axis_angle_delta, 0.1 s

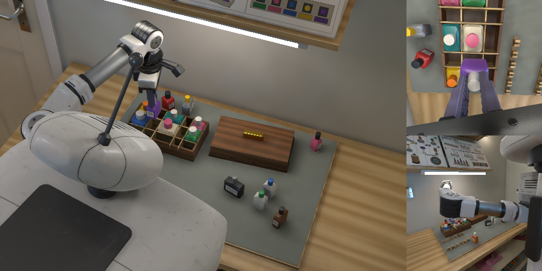R 694 282 165, 0 -1 -100, -91 -40 1, 16. Base. Camera -230 -414 1303, 58 33 -75, 51 -86 1

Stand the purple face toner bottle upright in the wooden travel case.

position: 0.3 0.6 -0.9; rotation: 0.86 -0.51 0.08 0.3; gripper: 0.0
